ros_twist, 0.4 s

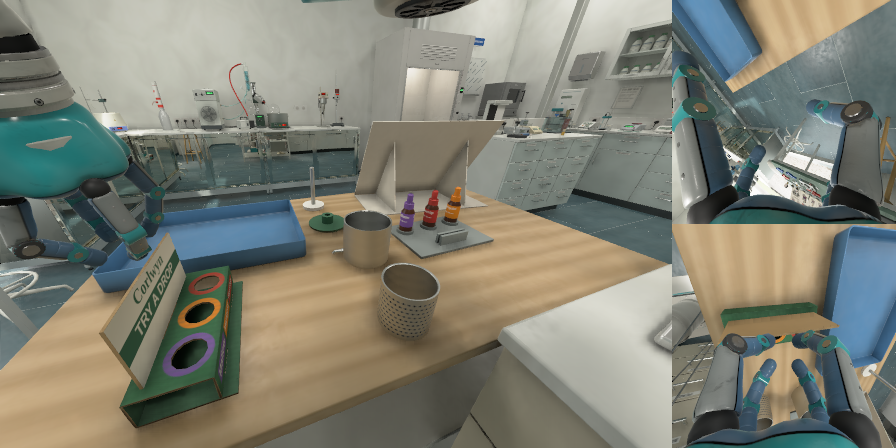R 427 82 175, 27 -2 -96, 60 -78 18, 30, tips 0 -22 123, 21 0 124, 0 22 123, -22 0 123. L 438 345 195, 61 -12 -78, -78 -21 -58, 66, tips 0 40 120, 96 0 109, 0 -40 120, -95 0 110. Base. Head -24 27. Camera 160 -37 293, 81 -36 -45, -41 -91 0

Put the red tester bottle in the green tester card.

right_twist: {linear: {x: -0.006, y: 0.001, z: 0.020}, angular: {x: 0.00, y: 0.00, z: 0.00}}
right_gripper: {position: 0.030}
right_thumb: {thumb_x: 0.000, thumb_y: 0.000, thumb_z: 0.000}
right_index: {index_x: 0.000, index_y: 0.000, index_z: 0.000}
right_middle: {middle_x: 0.000, middle_y: 0.000, middle_z: 0.000}
right_ring: {ring_x: 0.000, ring_y: 0.000, ring_z: 0.000}
left_twist: {linear: {x: 0.000, y: 0.000, z: 0.000}, angular: {x: 0.00, y: 0.00, z: 0.00}}
left_gripper: {position: 0.066}
left_thumb: {thumb_x: 0.000, thumb_y: 0.000, thumb_z: 0.000}
left_index: {index_x: 0.000, index_y: 0.000, index_z: 0.000}
left_middle: {middle_x: 0.000, middle_y: 0.000, middle_z: 0.000}
left_ring: {ring_x: 0.000, ring_y: 0.000, ring_z: 0.000}
cmd_vel: {linear: {x: 0.000, y: 0.000}, angular: {z: 0.000}}
head: {pan: 0.00, tilt: 0.00}
